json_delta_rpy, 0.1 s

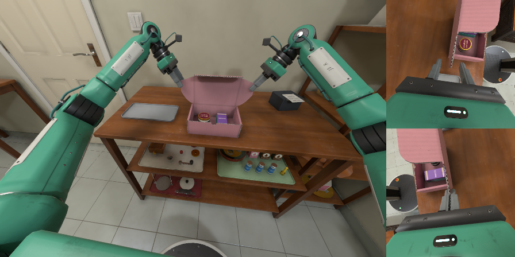R 721 -170 174, 1 55 -83, 100 -1 0, 2. L 720 149 181, 0 -55 -84, -100 0 0, 46. Base. Head 8 40. Camera 140 12 405, 75 11 -65, 14 -99 0

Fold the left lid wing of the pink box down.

{"right": {"grip": 0.00}, "left": {"position": {"x": 0.0, "y": -0.5, "z": -1.1}}}
